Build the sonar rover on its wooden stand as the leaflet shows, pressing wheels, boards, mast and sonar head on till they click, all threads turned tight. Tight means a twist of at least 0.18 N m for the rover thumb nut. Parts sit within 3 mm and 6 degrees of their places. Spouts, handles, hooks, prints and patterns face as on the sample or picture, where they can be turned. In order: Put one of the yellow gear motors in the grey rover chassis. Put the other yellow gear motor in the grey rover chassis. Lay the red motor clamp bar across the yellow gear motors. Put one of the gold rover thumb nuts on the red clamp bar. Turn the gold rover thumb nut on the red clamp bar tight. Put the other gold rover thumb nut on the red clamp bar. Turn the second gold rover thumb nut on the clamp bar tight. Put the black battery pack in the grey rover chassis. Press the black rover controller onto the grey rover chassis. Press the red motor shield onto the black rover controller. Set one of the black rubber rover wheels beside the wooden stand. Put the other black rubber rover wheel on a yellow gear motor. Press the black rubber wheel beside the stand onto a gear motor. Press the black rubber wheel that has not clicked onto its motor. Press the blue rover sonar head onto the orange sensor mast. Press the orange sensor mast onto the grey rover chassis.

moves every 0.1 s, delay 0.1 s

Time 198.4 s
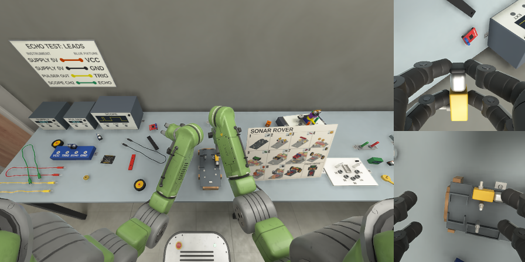C552 R529656361512595527520525405084t518450647i518550647m482550647r482450647e540623274 L465644368456558568430430514010t518511646i518485646m482485646r482514646e460643263 E500552

R508453527522486484500 L491456534528526530500i500524488
R508453528523486484500 L494458535528527531500
R508454529523486484500 L499462533528528531500
R508457528522486484500 L504467529527527529500
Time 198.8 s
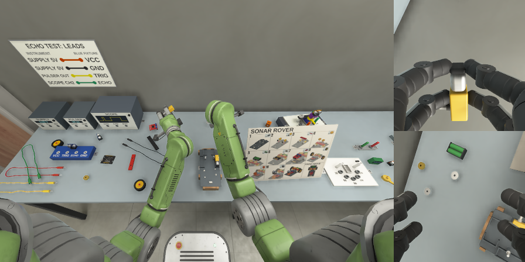C552 R532636374523578558545545423084t518450647i518550647m482550647r482450647e540623272 L462625384471510595470405501010t518511646i518485646m482485646r482514646e454646256 E500552

R507468522518489487500 L506477519522522522500
R505478515513493491500 L506486511516516516500
R504484510509495493500 L506491506511512512500
R504484509508496493500 L505491505510511511500
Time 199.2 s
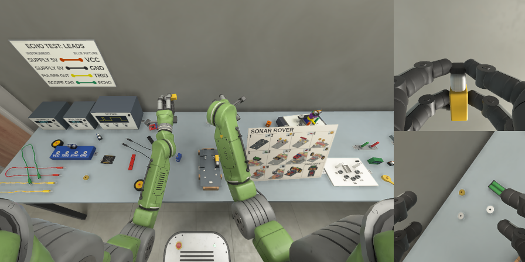C552 R535623383525559577562551441084t518450647i518550647m482550647r482450647e540625271 L466616391500480598497402480010t518511646i518485646m482485646r482514646e453646255 E500552

R504485509508496494500 L504491504510510510500
R504483511509495493500 L505490504511511512500
R507473519514491489500 L512488503516517519500
R510462527520488483500 L520488502522525526500
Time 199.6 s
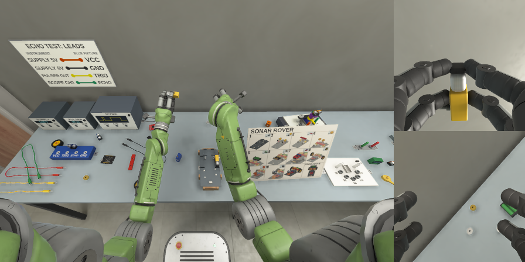C552 R536616388525546585572551452084t518450647i518550647m482550647r482450647e541627271 L468612393519467593509407465010t518511646i518485646m482485646r482514646e451640260 E500552

R512457530524486480500 L525492497525529531500
R512456531526485478500 L527495492526530532500
R510455528528483476500 L528496488525529532500
R508457524528483475500 L528494486523527531500
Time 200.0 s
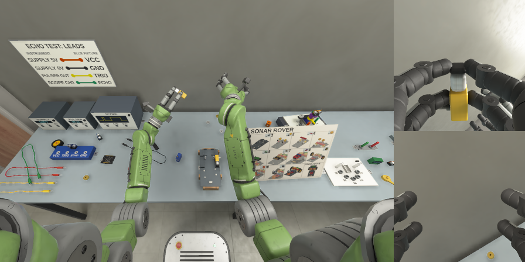C552 R540600399516515597589540479084t518450647i518550647m482550647r482450647e543629272 L478609392561458567522428434010t518511646i518485646m482485646r482514646e448637272 E500552

R508469517522489481500e510484502 L520495488517520523500e493487530
R506484508513495489500 L511496492510511513500
R501493499507497495500 L505496496505506506500
R500494496505497497500 L503496497503504504500
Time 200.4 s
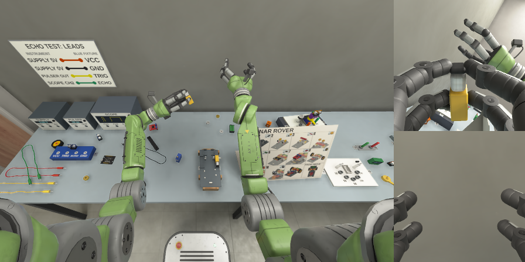C552 R542587407500483599599517503084t518450647i518550647m482550647r482450647e547626273 L487609386588470536520454413010t518511646i518485646m482485646r482514646e444632287 E500552

R499495498504497497500 L503497498502504504500
R500495500504497496500e503436489 L504497498503503504500e499492509
R502497499505497496500 L504499498503503504500
R502495499505497496500e503475499 L504499498503503504500
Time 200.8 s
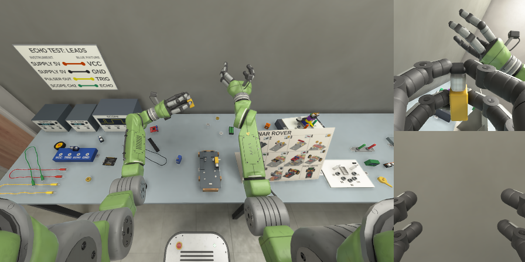C552 R542590408496477597599512507084t518450647i518550647m482550647r482450647e548613270 L489613386591473531518459411010t518511646i518485646m482485646r482514646e443633290 E500552

R500492500504497496500 L503496498503503504500
R499497501503497496500e502502505 L504498497503504504500
R499494500504497496500 L503496497503504504500
R500496500504498496500 L504498497503503504500
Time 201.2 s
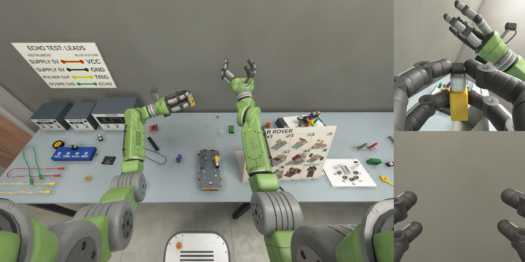C552 R542584408491472596599506511084t518450647i518550647m482550647r482450647e549608270 L490609385594477525516464408010t518511646i518485646m482485646r482514646e443630293 E500552

R501493499504498496500e502503506 L503496498503503504500
R501496499503498497500 L504497497503503504500
R500495500504498497500 L504498497503503504500
R500494501504498496500 L504497497503503504500
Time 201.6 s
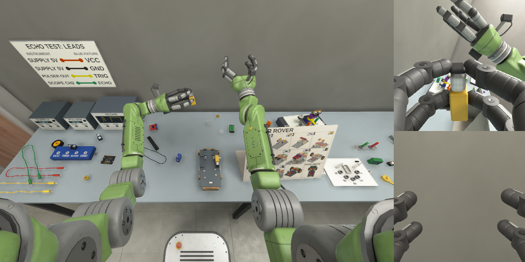C552 R542581408486468594599500514084t518450647i518550647m482550647r482450647e550608272 L492607384596482520514468406010t518511646i518485646m482485646r482514646e443628296 E500552

R500496500504498496500 L503498498503504505500
R498492499511494489500 L509489500508509512500
R494490496522488478500 L518476503516518523500
R490492492531484470500 L524462509519522528500
